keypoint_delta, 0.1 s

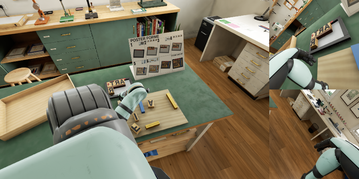R 462 415 -84, 0 100 0, 88 0 48, 81, tips 13 -10 103, 18 89 104, 3 90 105. L -68 605 459, -1 100 2, 74 2 -67, 57, tips 12 -5 105, 18 -74 106, 4 -74 106. Base. Head 61 46. Camera 1476, -2 73 68, 100 3 0

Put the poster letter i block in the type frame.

R500500500500500500500499500 L531501460487498483520500510t500500500i500500500m500500500 B500500500
